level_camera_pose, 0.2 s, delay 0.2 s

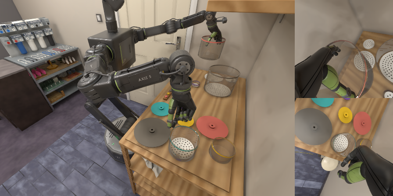R 79 381 323, -32 79 -52, 61 59 53, 4, tips 16 33 124, 16 60 125, 7 44 74, -10 40 66, -22 39 59. L 482 331 1045, -10 99 -6, -87 -12 -49, 96, tips 12 15 120, 21 -124 113, 4 -119 116, -12 -123 111, -28 -117 92. Base. Camera 635, -2 62 78, 100 3 0
R520595331468579448561559553004t500500500i500500500m500500500r500500500l500500500 L620583511490599494413488451096t500500500i500500500m500500500r500500500l500500500 B500500500

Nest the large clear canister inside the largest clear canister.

R520595331468579448561559553003l501500499 L620583512t502514494m500495498r500498499l499496496 B508545378
